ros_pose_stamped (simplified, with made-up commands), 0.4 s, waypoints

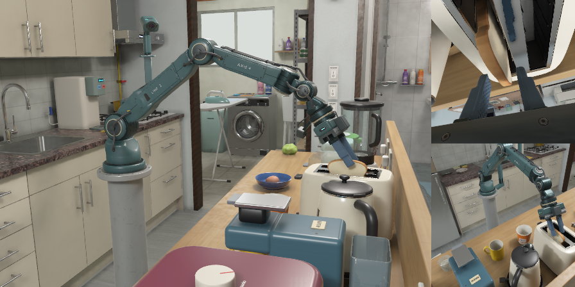R 657 -269 211, 50 -30 -82, 51 86 0, 36. Camera 301 -1339 483, 0 98 -20, 100 -1 -2
pose: {position: {x: 0.6570, y: -0.2690, z: 0.2114}, orientation: {x: 0.254, y: 0.918, z: -0.081, w: 0.293}}
gripper: {position: 0.0356}

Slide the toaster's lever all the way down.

pose: {position: {x: 0.6197, y: -0.2399, z: 0.2494}, orientation: {x: 0.259, y: 0.900, z: -0.099, w: 0.336}}
gripper: {position: 0.0000}
